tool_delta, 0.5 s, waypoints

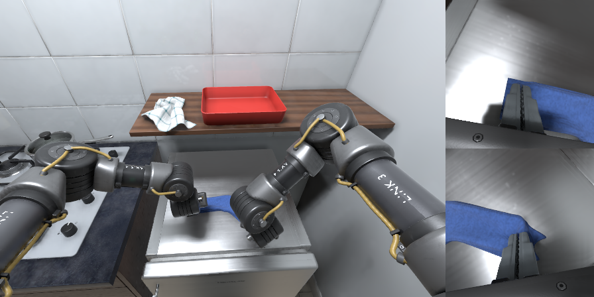R 122 623 357, 11 84 53, 95 7 -30, 2. L -113 624 447, -4 81 59, 98 -7 16, 2. Base. Head -4 39. Camera 1505, 0 63 78, 100 0 0

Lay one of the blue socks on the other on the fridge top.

R495500502500500500498 L496498502500500500498 B500500500
